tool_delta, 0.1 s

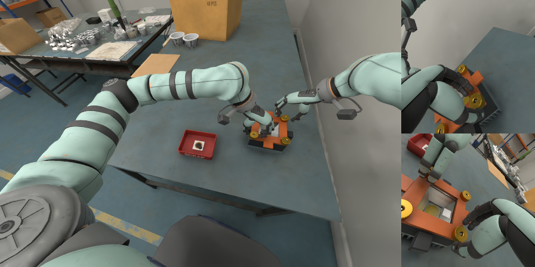R 254 374 304, -1 100 -1, -79 0 62, 33, tips 13 16 104, 18 62 105, 3 62 105. L 136 374 242, 0 100 0, -97 0 25, 34, tips 12 -16 105, 18 -63 105, 3 -63 105. Base. Camera 465, -9 82 56, 99 11 0

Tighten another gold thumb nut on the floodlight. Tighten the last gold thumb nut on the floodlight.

R500499504500500487483t500511500i500490500m500489500 L500499503500500487483t500489500i500511500m500511500 B500500500
